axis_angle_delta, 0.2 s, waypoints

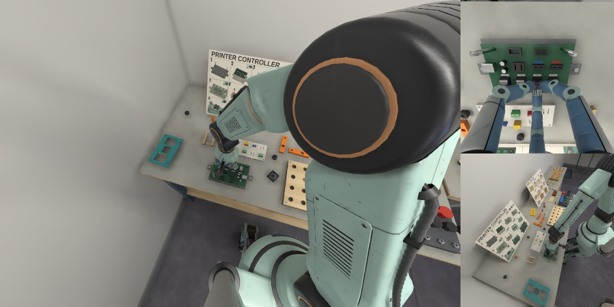R 284 313 53, 0 0 -100, 49 87 0, 10, tips 0 -13 146, 12 7 146, -11 6 146. Base. Camera 32 228 669, 44 13 -89, 28 -96 0

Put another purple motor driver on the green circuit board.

position: 0.1 -0.2 -0.3; rotation: 0.71 -0.39 0.58 2.6; gripper: 0.0; thumb: 0.0 1.0 -0.5; index: -1.3 -1.0 -0.9; middle: 1.2 -0.7 -0.7
base: 0.0 0.0 0.0
